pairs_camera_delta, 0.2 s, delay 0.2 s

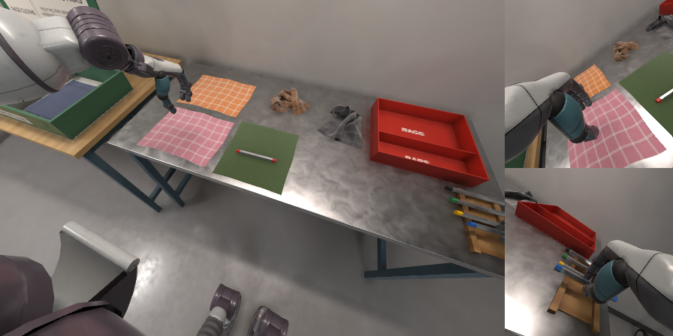R 721 186 504, 11 29 95, 34 -91 24, 9, tips 21 44 152, 29 73 155, 6 74 154. L -249 -224 609, 0 55 84, -41 76 -50, 50, tips 21 -23 153, 30 -93 155, 6 -93 154. Base. Head 24 57. Camera 585, 0 -54 -84

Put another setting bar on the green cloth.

R: position x=-22 y=-13 z=-8 rotation rx=-0.1 ry=+0.0 rz=+0.0 grip=-9 thumb thumb_x=+2 thumb_y=+20 thumb_z=-7 index index_x=-1 index_y=-16 index_z=-6 middle middle_x=+1 middle_y=-6 middle_z=-3 | L: position x=+0 y=+0 z=+0 grip=-1 thumb thumb_x=+0 thumb_y=+0 thumb_z=+0 index index_x=+0 index_y=+0 index_z=+0 middle middle_x=+0 middle_y=+0 middle_z=+0 | head pan=-0.1 tilt=+0.0
